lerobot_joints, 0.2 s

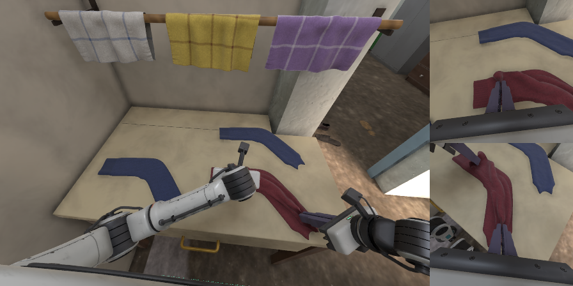R joints 44 86 -85 138 -145 43 40, 333 -259 805, 40 24 -88, 52 -85 0, 4. L joints 29 3 -62 101 -4 -95 61, 466 -30 806, 57 -1 -82, -1 -100 0, 4. Torso joints 371. Base. Head 6 49. Camera 148 8 1337, 66 7 -75, 10 -100 0
{"right_j1.pos": 43.6, "right_j2.pos": 85.5, "right_j3.pos": -85.3, "right_j4.pos": 138.1, "right_j5.pos": -144.6, "right_j6.pos": 43.1, "right_j7.pos": 40.1, "right_grip.pos": 3, "left_j1.pos": 28.9, "left_j2.pos": 2.7, "left_j3.pos": -62.2, "left_j4.pos": 101.0, "left_j5.pos": -3.9, "left_j6.pos": -95.3, "left_j7.pos": 61.4, "left_grip.pos": 3, "t1.pos": 370.6, "forward.pos": 0.0, "left.pos": 0.0, "turn_left.pos": 0.0, "pan.pos": 5.7, "tilt.pos": 48.7}

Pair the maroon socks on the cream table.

{"right_j1.pos": 43.3, "right_j2.pos": 85.4, "right_j3.pos": -85.4, "right_j4.pos": 138.4, "right_j5.pos": -145.3, "right_j6.pos": 43.4, "right_j7.pos": 40.7, "right_grip.pos": 3, "left_j1.pos": 28.6, "left_j2.pos": 3.0, "left_j3.pos": -62.3, "left_j4.pos": 101.5, "left_j5.pos": -4.0, "left_j6.pos": -95.5, "left_j7.pos": 61.4, "left_grip.pos": 3, "t1.pos": 370.6, "forward.pos": 0.0, "left.pos": 0.0, "turn_left.pos": 0.0, "pan.pos": 5.7, "tilt.pos": 48.7}
